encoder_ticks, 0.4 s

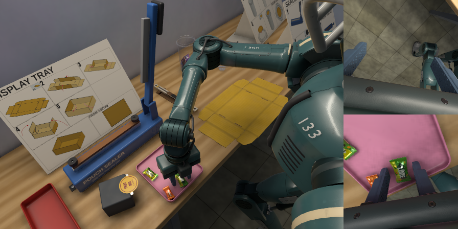R joints 90 6 -98 96 -91 82 -42, 377 59 19, 1 0 -100, -73 -69 0, 39. L joints 1 105 9 112 108 -94 24, 348 423 169, 0 0 -100, 0 -100 0, 110. Torso joints 312. Base. Camera 244 371 630, 28 -65 -71, -95 -30 -9
3076,2111,938,3146,1014,2986,1565,39,2064,3243,2153,3327,3276,981,2322,110,312,0,0,2048

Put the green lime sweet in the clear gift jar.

3073,2111,935,3146,1011,2983,1565,15,2063,3243,2153,3327,3276,981,2322,110,312,0,0,2048
